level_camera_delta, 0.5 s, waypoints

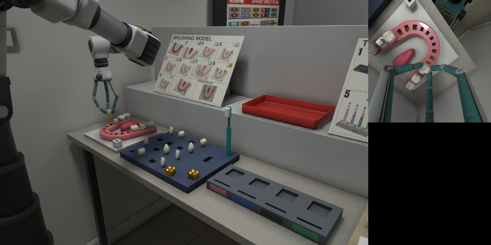R -363 379 1173, 0 100 -1, -91 0 40, 18, tips 0 -26 200, 8 5 199, -9 5 199. Base. Camera 466, -1 36 93, 100 3 0

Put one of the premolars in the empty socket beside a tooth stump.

R496525507501516500485t500507499i495496498m505494497 B500500500
